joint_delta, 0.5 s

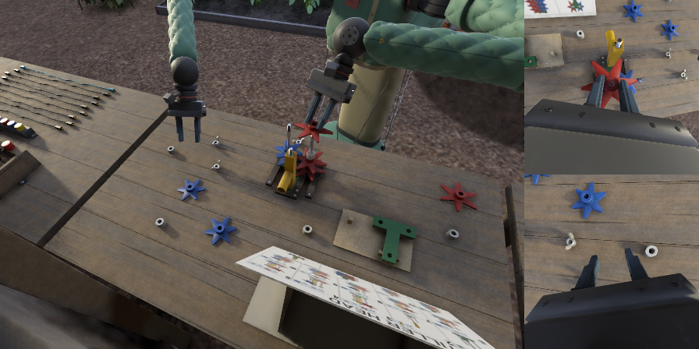R joints 93 41 -104 96 -102 46 -157, 916 -118 68, 44 34 -83, 62 -79 0, 47. L joints 99 58 -94 129 62 -80 76, 709 229 206, 56 2 -83, 4 -100 0, 27. Torso joints 588. Camera 1178 544 698, -40 -47 -79, -71 70 -6

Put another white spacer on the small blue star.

R475508504419556471394500 L498500499501497501501473 T503
